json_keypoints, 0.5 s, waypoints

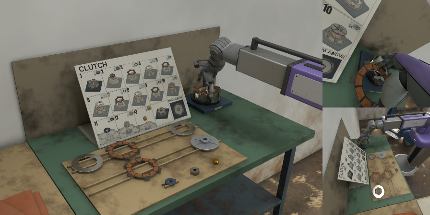R 777 112 119, -2 -5 -100, 96 -29 -1, 93, tips 21 -18 117, 25 130 103, 5 113 119, -15 125 109, -32 110 93. Base. Camera -258 863 656, 80 -42 -44, -46 -89 1
{"arm": {"points": [780.3, 118.5, 239.1, 723.3, 128.2, 119.7, 831.6, 95.6, 119.0], "thumb": [21.0, -18.0, 117.0], "index": [24.6, 129.6, 103.4], "middle": [4.9, 112.6, 119.3], "ring": [-15.0, 125.4, 108.7], "little": [-32.0, 109.9, 92.6]}, "base": [0.0, 0.0, 0.000]}

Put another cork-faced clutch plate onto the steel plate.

{"arm": {"points": [875.4, 56.2, 231.0, 818.4, 62.7, 111.4, 927.5, 32.8, 111.3], "thumb": [20.2, -12.9, 119.2], "index": [24.4, 128.7, 104.2], "middle": [4.7, 106.2, 121.1], "ring": [-14.9, 125.2, 109.1]}}
